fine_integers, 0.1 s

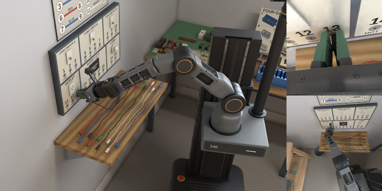R 110 -693 174, -25 -83 -49, -96 29 -1, 11. Base. Camera 1388 -238 1213, -78 -10 -62, -15 99 3
11019,-69325,17421,12953,-17576,7619,1103,0,0,0

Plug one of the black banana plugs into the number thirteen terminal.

10671,-70472,17314,12894,-17500,7693,0,0,0,0
